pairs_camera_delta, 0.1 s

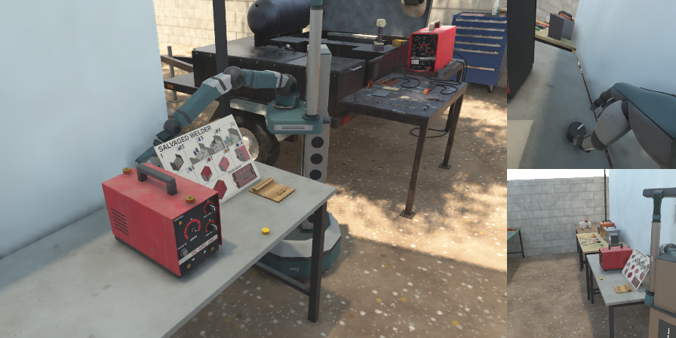R -428 43 1571, 2 100 10, -94 5 -34, 38, tips 15 10 124, 15 83 125, 6 44 74. Base. Camera 816, -2 -89 -46

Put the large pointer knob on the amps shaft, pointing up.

position x=+0 y=+12 z=+4 grip=+1 thumb thumb_x=+0 thumb_y=+0 thumb_z=+0 index index_x=+0 index_y=+0 index_z=+0 middle middle_x=+0 middle_y=+0 middle_z=+0 | base forward=+0 left=+0 turn_left=+0.0
